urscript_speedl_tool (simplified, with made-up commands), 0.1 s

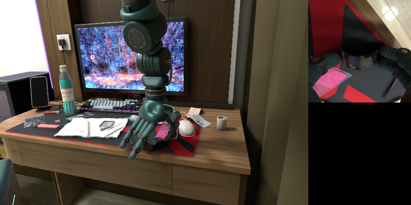R -1 308 561, 1 100 0, -86 0 -52, 54, tips 0 -37 133, 35 103 129, 12 35 135, -12 35 135, -35 103 129. Camera 317, -1 30 95, 100 4 0

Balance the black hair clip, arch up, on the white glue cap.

speedl(in_tool([0.000, 0.000, 0.006, 0.00, 0.00, 0.00]), a=5)
rq_move(159)
set_thumb([0.000, 0.040, -0.025])
set_index([0.000, 0.000, 0.000])
set_middle([0.000, -0.030, -0.026])
set_ring([0.000, -0.030, -0.026])
set_little([0.000, 0.000, 0.000])
